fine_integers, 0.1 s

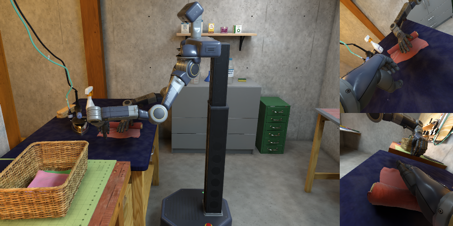R 427 51 846, -30 44 -85, 22 90 38, 29, tips 56 104 75, 27 141 100, 5 153 102, -18 145 97, -40 123 85. L 524 280 938, 2 -26 -97, -9 96 -26, 30, tips 15 -24 124, 21 -69 125, 4 -69 125, -12 -70 122, -27 -72 109. Base. Camera 134 1609 1511, 3 -95 -32, -100 -3 0
42695,5137,84648,-2132,-27170,-6061,2876,5559,10356,7451,2674,14127,9987,450,15336,10206,-1761,14484,9703,-4022,12265,8523,52368,28022,93804,-1366,31019,-4087,2983,1522,-2450,12407,2105,-6920,12505,387,-6946,12505,-1218,-6998,12199,-2707,-7154,10926,0,0,0

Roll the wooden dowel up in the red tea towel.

42491,6091,84313,-2183,-26847,-6251,2912,5561,10352,7453,2675,14339,9595,442,15333,10211,-1763,14450,9751,-4028,12262,8528,52407,28034,93797,-1366,31021,-4082,2975,1512,-2440,12371,2102,-6927,12503,388,-6965,12511,-1221,-6991,12202,-2710,-7135,10925,0,-10,-4
